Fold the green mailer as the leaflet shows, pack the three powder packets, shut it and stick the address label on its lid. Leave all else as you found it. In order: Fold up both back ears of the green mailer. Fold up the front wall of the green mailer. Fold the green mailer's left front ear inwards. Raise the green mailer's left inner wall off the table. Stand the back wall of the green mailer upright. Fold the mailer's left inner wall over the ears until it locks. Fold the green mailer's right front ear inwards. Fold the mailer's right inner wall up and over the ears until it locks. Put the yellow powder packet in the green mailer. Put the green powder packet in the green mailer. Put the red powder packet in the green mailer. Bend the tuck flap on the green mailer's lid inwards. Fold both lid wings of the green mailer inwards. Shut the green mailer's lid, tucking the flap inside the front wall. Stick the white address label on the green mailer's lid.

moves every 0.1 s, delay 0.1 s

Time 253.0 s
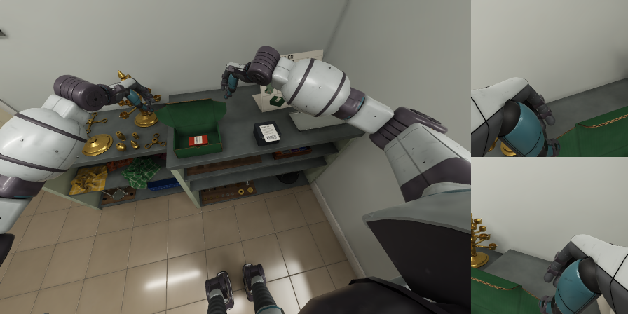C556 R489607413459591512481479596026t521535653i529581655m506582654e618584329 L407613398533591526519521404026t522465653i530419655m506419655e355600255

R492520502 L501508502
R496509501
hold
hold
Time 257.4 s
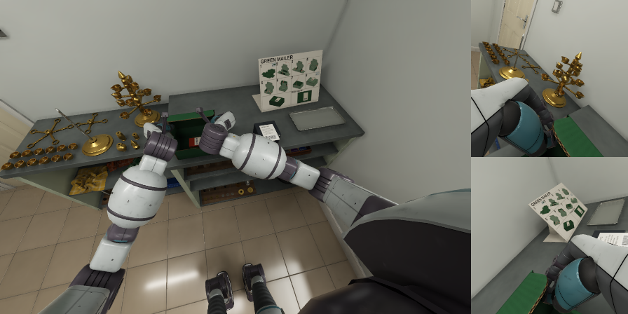C556 R477632395451556567583505556000t524548653i531570655m506566654e584632309 L424633385522556580597495477000t522453653i530432655m506435653e399646236

R498520489515498503500e513509481 L504521490516501504500
R499520490516498503500e511508482 L504520491516501504500
R499520491515498503500e509507484 L504521492515501503500
R498518492513498503500 L504519494513502502500m500501501
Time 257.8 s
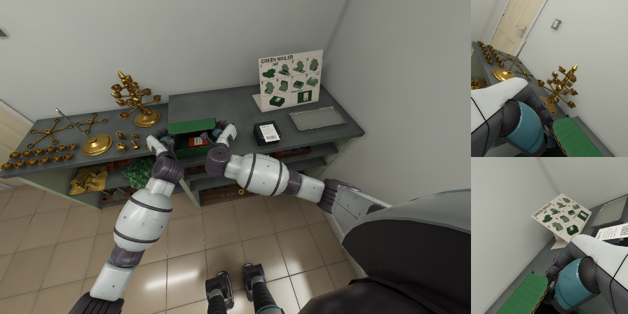C556 R478638390449536578582495557000t523548653i531570655m506566654e590636300 L425639380520536591597505477000t523453653i530432655m506435653e404650219

R497514494510498502500 L503515496510502502500
R497509497505498501500 L503510498505501501500
hold
L503504502500501500500
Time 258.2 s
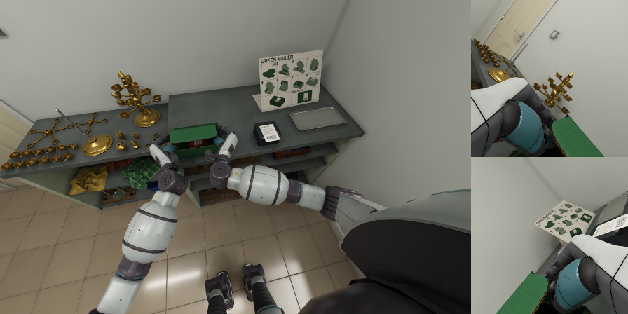C556 R478642387447522582582489556000t523548653i531570655m506566654e591638295 L425643377519523595597511478000t523453653i530432655m506435654e410653211

hold
Lt500488495m500501499
Rt500510497i499492497m500496498
Rt500503499i500497499m500499499
Rt500499500i500501500m500501500
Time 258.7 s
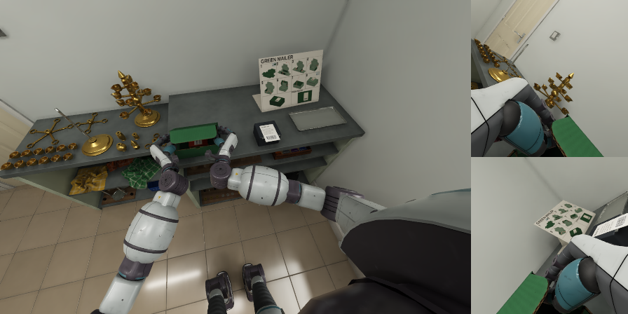C556 R478643387447522582582489556000t523547653i531570655m506566654e591638295 L425643377519522596597511478000t523453653i530432655m506435654e411653211

hold
R498502501t500499500m500501500
Rt500499500i500500499m500501500
R499502500500500499500
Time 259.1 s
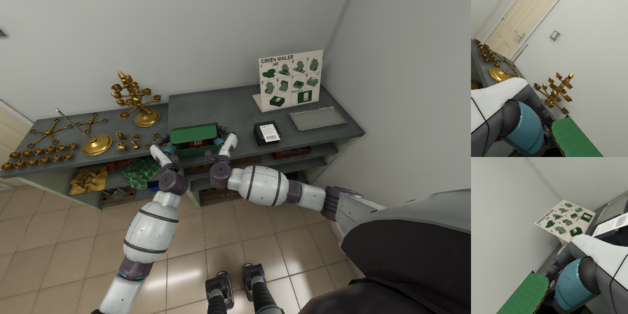C556 R478643387447522582582489556003t523546653i531572656m506568655e592638295 L425643377519522596597511478000t522454653i530432655m506435654e411653211

R502499496499500499500t500496500i500504500m500505500
R505496491498500500500t499492500i499507500m500510500
R509493486498500501500t499489500i499510499m500516500e511498496 L502502501
R513491482498500500500t499488500i499509499m500513500e515496495
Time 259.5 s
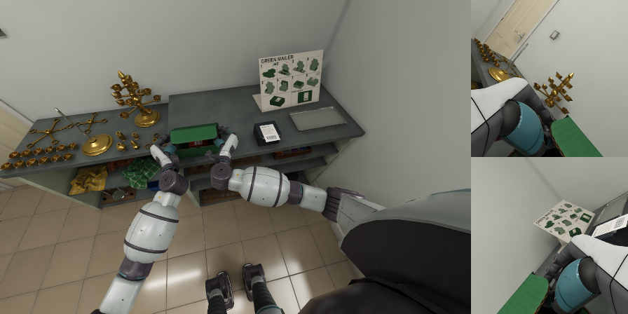C556 R479642385447523581582490556012t523542653i531576655m506573655e593638294 L426643377519522596597511478000t522454653i530432655m506435654e411653211

R517489479499499497500t499490500i500508500m500509500e521494493
R520487476501498495500e526491492
R524486473503497491500e532488493 Lt500487496i499512495m500499500
R525484471504496488500t500499500e535484494
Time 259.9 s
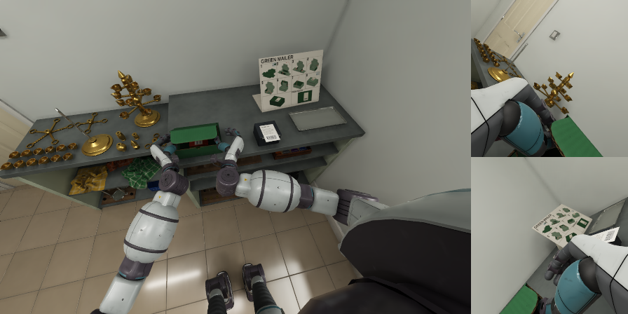C556 R486638375447526580581487558036t521530653i530587655m506587655e602636291 L426643377520522596597511478000t522454653i530432655m506435654e411653211

R524484472504497487500e532484494
R520484475504498487500e526485496 Li500512496m500503499
R516486477503499485500
R513487480502499484500
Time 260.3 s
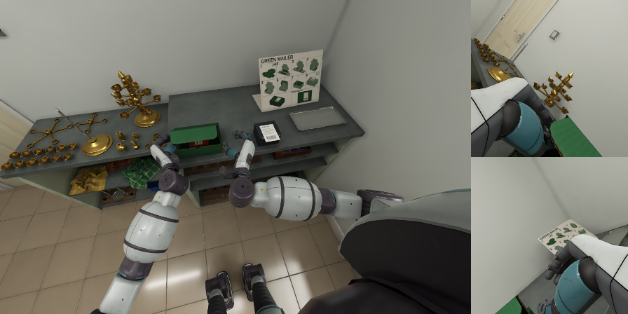C556 R496631363449532580574470560038t521529653i530587655m506587655e615629288 L426643377520522596597511478000t522454653i529433655m506434653e411653211

R511488482502500484500
R508489484503501483500e505495503
R504489485503502482500e499498506
R502490488502502482500e495500506
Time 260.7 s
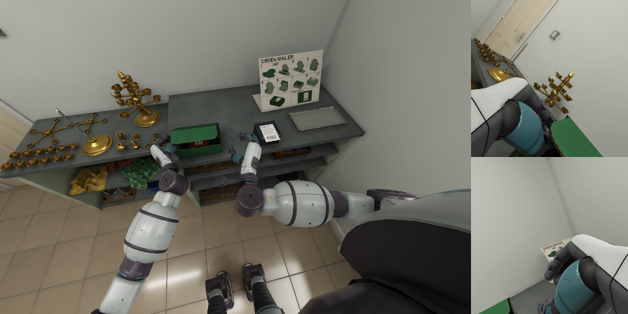C556 R501626354458541581564450558038t521529653i530587655m506587655e620626288 L426643377520522596597511478000t522454653i530433655m506436653e411653211

R499491490501502482500e492502506
R497492492501503481500e489504506
R494493493501502482500e486509500
R492494495501502482500e485514493
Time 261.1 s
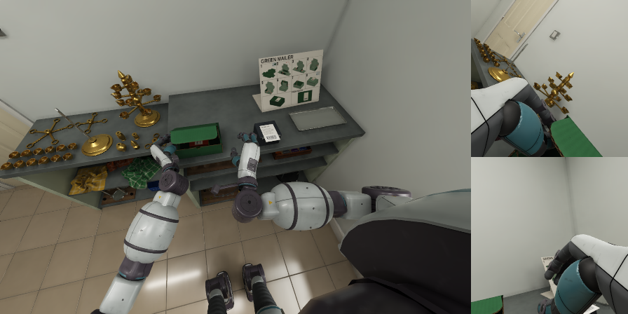C556 R502622350474549583550433555038t521529653i530587655m506587655e617627291 L426643377520522596597511478000t522455653i530433655m506436653e411653211

R490495497501501482500e484517490
R489494499501501483500e483516491
R487496501501500485500e483511499
R485495503500499486500
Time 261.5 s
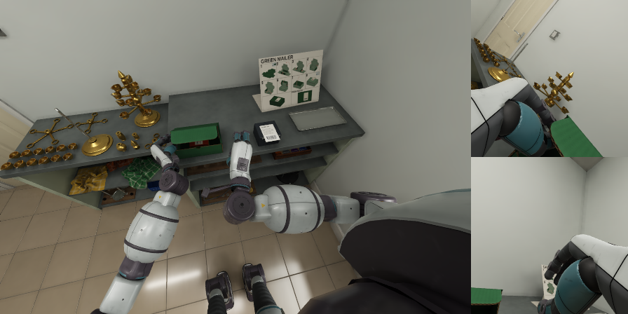C556 R499619348490553584531421553038t521529653i530587655m506587655e610633288 L426644377520522596597511478000t522455653i530433655m506436653e411653211

R483496506500497486500
R481496507499496487500
R480496509499495489500
R479497510498494491500e490495518
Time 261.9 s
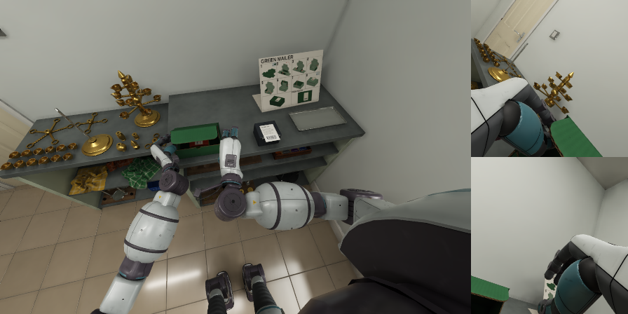C556 R492617350499554584513417554038t521529653i530587655m506587655e603635292 L426644377520522596597511478000t522455653i530433655m506436653e411653211

R478497512497492493500e492492519
R477496515496490495500e495491518 Lt499486495m500501499
R475497518496489497500e496489519
R473498520495488498500e497487520
